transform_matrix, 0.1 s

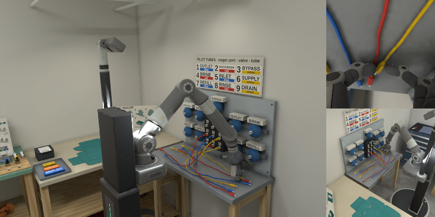R 604 -229 11, 16 -20 -97, 95 31 9, 18, tips 0 -21 158, 30 124 157, 0 20 160, -30 125 157. Base. Camera -611 -1155 810, 56 80 -23, 81 -58 -4
matrix: -0.277 0.948 0.158 0.604 0.932 0.305 -0.198 -0.229 -0.236 0.092 -0.967 0.011; gripper: 0.018; thumb: 0.000 -0.021 0.158; index: 0.030 0.124 0.157; middle: 0.000 0.020 0.160; ring: -0.030 0.125 0.157
base: 0.000 0.000 0.000

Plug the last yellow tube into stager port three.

matrix: -0.279 0.946 0.164 0.582 0.931 0.308 -0.197 -0.225 -0.237 0.097 -0.967 0.010; thumb: 0.000 -0.022 0.158; index: 0.030 0.124 0.158; ring: -0.030 0.124 0.157
